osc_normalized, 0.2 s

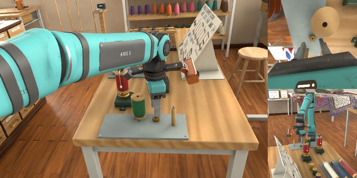R 767 -134 63, 0 0 -100, 89 46 0, 46. Camera 163 -327 512, 79 35 -50, 36 -93 -8

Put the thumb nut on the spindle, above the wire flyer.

[0.001, 0.001, -0.006, 0.000, 0.000, 0.000, 0.17]
